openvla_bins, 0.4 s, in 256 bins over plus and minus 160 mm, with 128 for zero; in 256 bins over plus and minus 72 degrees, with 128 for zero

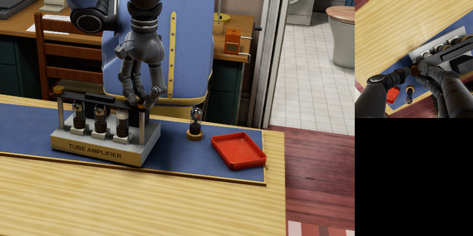R -83 -47 1169, -5 87 49, -70 -38 60, 13, tips 0 -18 176, 15 18 177, -15 16 177. Camera 725, 5 -87 -49

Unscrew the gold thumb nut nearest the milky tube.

128 128 129 132 58 89 0 128 128 128 128 128 128 128 128 128
